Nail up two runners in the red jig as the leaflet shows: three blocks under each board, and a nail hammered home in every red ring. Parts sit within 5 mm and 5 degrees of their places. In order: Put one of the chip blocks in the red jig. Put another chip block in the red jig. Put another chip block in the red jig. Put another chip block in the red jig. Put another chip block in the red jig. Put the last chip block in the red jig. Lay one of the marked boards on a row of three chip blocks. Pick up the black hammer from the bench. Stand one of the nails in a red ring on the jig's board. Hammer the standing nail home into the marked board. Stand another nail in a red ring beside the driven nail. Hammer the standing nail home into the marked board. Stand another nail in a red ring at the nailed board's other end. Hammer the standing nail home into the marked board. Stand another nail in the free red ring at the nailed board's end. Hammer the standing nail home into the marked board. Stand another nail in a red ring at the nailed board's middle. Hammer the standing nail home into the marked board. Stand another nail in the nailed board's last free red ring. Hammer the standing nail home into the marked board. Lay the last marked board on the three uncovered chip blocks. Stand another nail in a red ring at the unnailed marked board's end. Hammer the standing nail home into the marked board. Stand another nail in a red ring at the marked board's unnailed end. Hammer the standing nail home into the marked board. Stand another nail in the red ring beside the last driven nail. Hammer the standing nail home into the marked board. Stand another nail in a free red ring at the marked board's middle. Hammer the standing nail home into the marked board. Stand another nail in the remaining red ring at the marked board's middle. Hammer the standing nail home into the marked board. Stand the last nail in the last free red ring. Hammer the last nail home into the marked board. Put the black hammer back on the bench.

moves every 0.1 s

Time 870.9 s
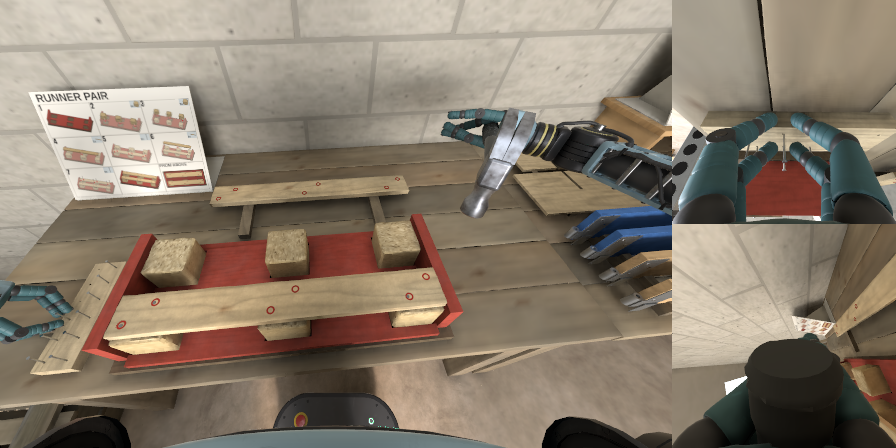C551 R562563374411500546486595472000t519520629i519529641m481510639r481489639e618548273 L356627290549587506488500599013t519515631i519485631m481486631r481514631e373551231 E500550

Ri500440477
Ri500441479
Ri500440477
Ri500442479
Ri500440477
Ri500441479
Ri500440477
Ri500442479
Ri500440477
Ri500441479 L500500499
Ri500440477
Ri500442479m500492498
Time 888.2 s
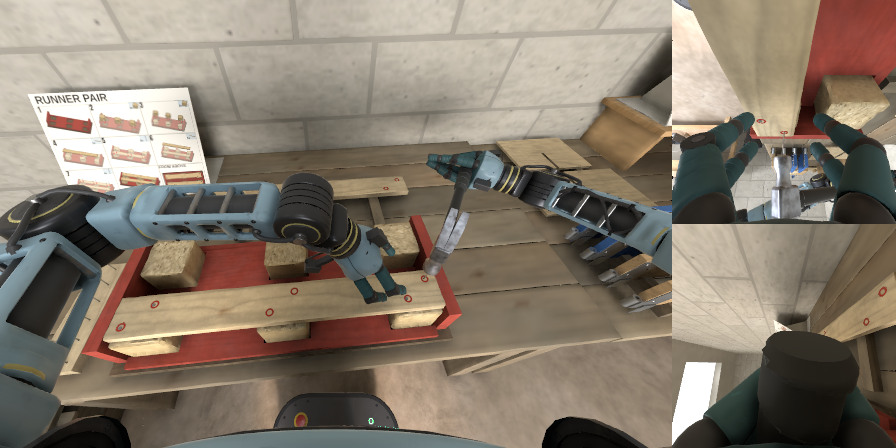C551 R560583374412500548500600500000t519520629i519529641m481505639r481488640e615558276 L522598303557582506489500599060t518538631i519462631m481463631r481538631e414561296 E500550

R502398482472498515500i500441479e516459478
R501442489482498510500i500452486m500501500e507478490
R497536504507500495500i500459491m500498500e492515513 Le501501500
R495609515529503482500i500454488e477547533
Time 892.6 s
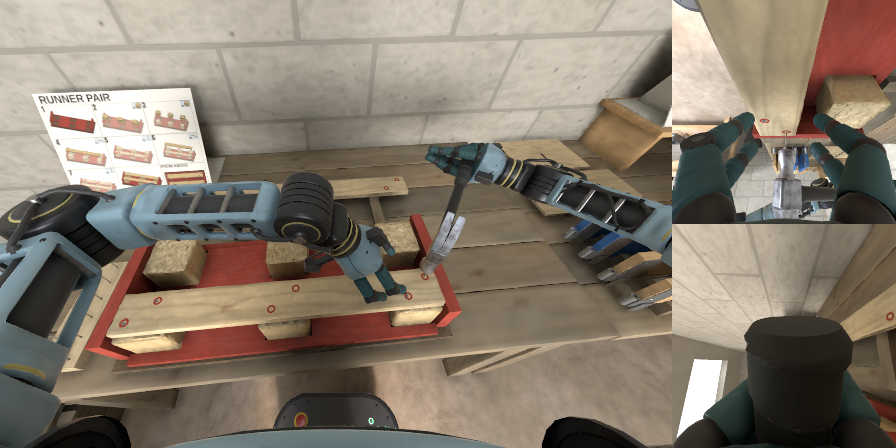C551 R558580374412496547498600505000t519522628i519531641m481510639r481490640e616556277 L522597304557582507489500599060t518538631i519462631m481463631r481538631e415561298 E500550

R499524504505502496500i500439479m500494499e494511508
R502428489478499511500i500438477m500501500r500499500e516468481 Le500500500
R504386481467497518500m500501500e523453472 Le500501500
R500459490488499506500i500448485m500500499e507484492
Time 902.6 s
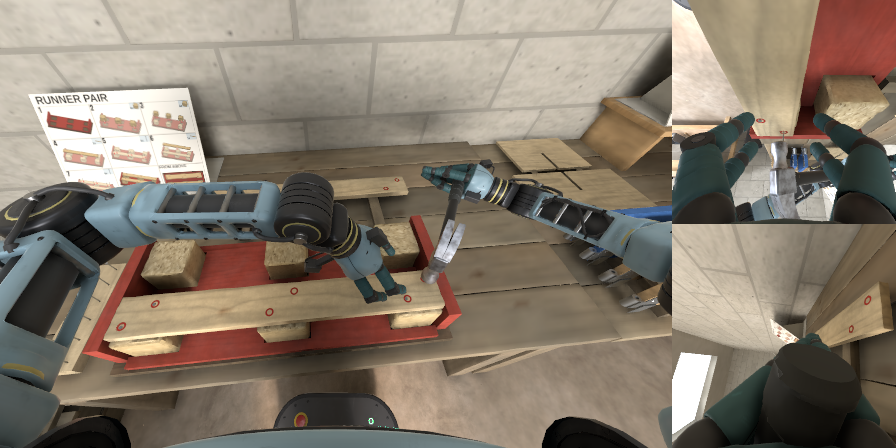C551 R559596375412498547504599512000t519522628i519531641m481503638r481488640e611562280 L522598304557582506489500599060t518538631i519462631m481463631r481538631e414560296 E500550

R502421488477499511500m500505501e521461479
R503397485472498515500m500506502e522455474 Le500500500
R502413487475498514500m500504501e514464481
R498497498496500501500m500498500e499499502 Le501502500
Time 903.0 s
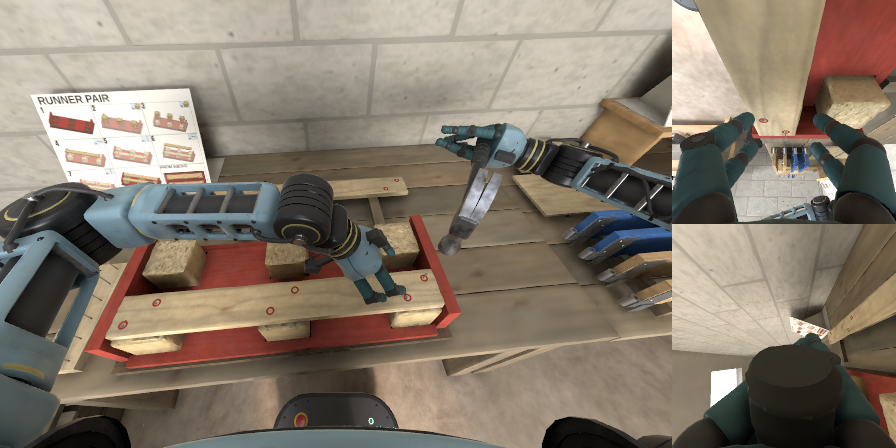C551 R561567372411497546490598486000t519522628i519531641m481517641r481489640e618550273 L522598304557582507489500599060t518538631i519462631m481463631r481538631e414560297 E500550

R495589510523502486500m500494499e479540526
R494616512531503482500m500493499e472554533
R495578507521503488500m500494499e480538520
R498496497499502500500m500495499e503498498
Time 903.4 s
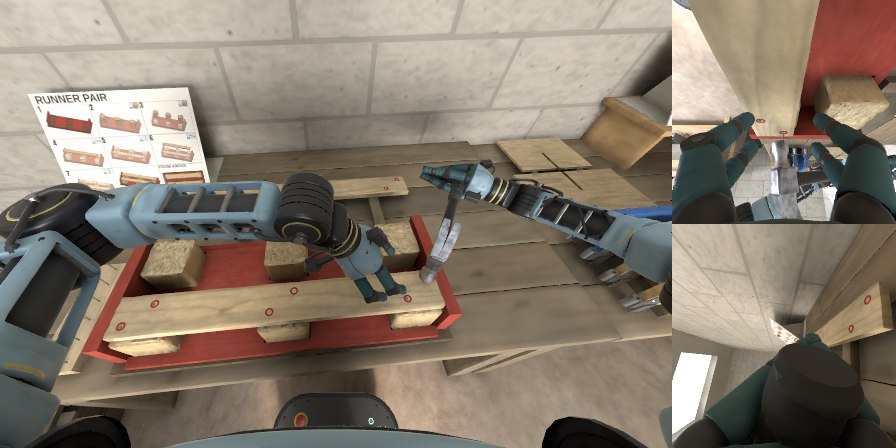C551 R559596375412497547504599513000t519522628i519531641m481510640r481488640e611562279 L522598304557582506489500599060t518538631i519462631m481463631r481538631e414560296 E500550

R501429489480499510500m500499500e519464480
R503399485472498515500m500501500e522455474 Le499500500
R503404486472498515500m500502500e517461476
R499477496491499504500t500533464i500441480m500495499e503490497
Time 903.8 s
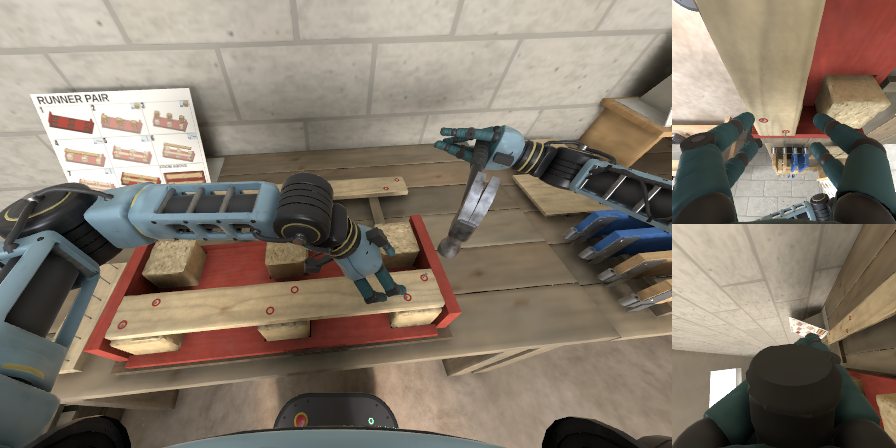C551 R560570372412497547491599489000t519522628i519531641m481517641r481489640e618550273 L522598304557582507489500599060t518538631i519462631m481463631r481538631e414560297 E500550

R495573508519502488500i500439479m500494499e483531523
R494617513532503481500i500438478m500494499e472553533
R495589509524503486500e477543524
R498513499503501498500m500493498e497507503
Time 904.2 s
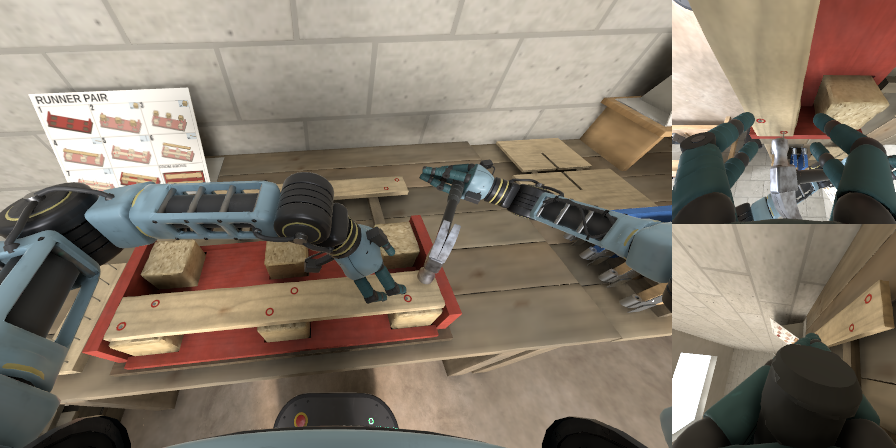C551 R559597375412498548504599513000t519522628i519531641m481512640r481488640e611562279 L522598304557582506489500599060t518538631i519462631m481463631r481538631e414560296 E500550

R501440490483499509500m500497499e516469484
R503403485473498514500m500499500
R503399486472498515500m500499500
R500458494487499507500m500498500
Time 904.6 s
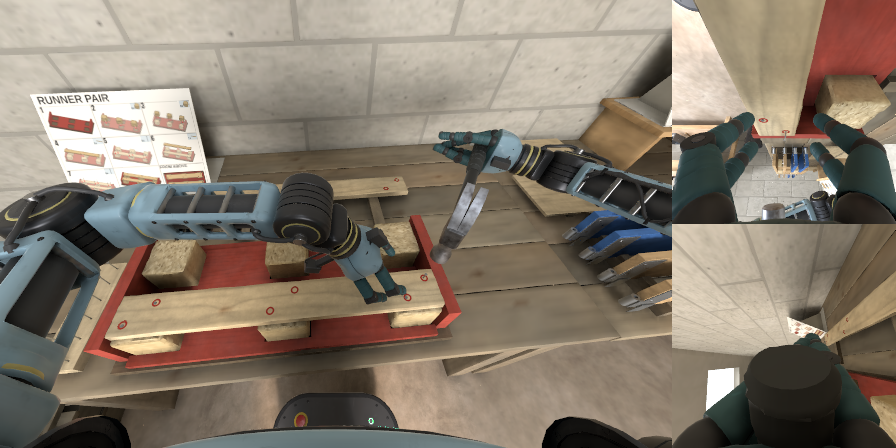C551 R560568371412498547490599487000t519522628i519531641m481515640r481489640e618551273 L522598304557582507489500599060t518538631i519462631m481463631r481538631e414560297 E500550

R496553506514501491500m500495499
R494614512531503482500m500495499e473551533 L499500500
R494598510526503485500m500494499
R497530501508502495500m500495499
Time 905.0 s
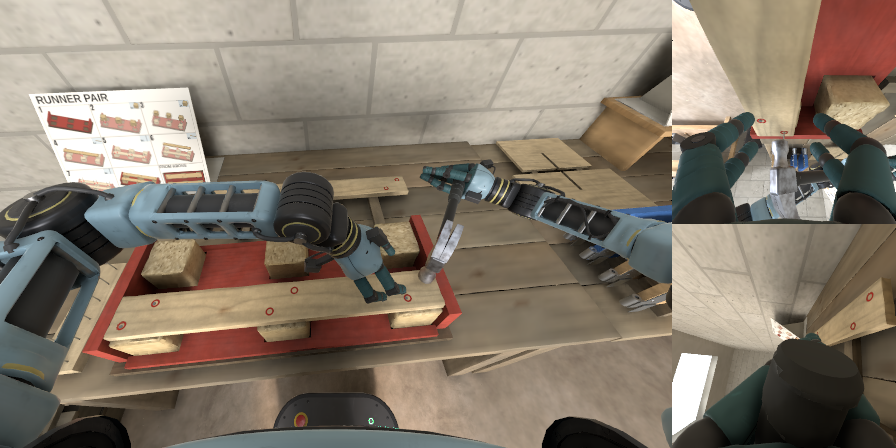C551 R559597374412497548504599513000t519522628i519531641m481511640r481488640e611561279 L522598304557582506489500599060t518538631i519462631m481463631r481538631e414560296 E500550

R500452492486500507500
R503407486475498513500e522457476 Le500500500
R503397486472498516500m500501500e519457475
R501440492483498510500m500499500e508475488
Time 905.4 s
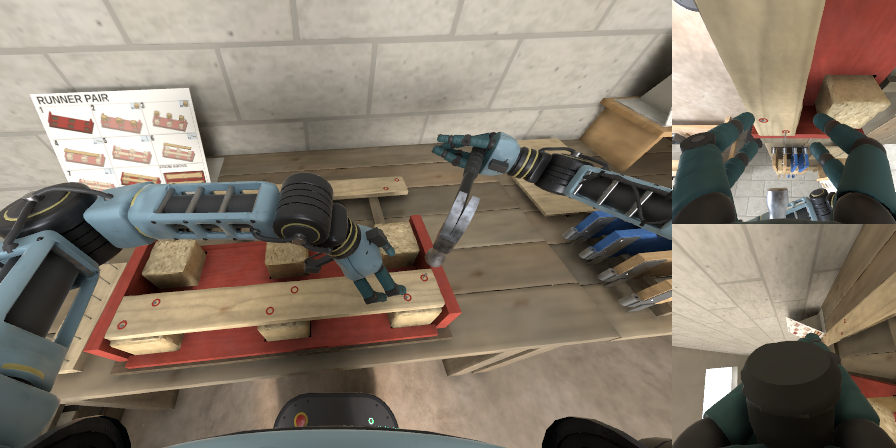C551 R560570371412497547491599489000t519522628i519531641m481516640r481489640e618551273 L522598304557582507489500599060t518538631i519462631m481463631r481538631e414560297 E500550

R497534503508501494500i500441480e492515511
R494607512530503482500i500439478e475548531
R494605511529503483500i500438478m500496500e474548529
R496547503512502493500
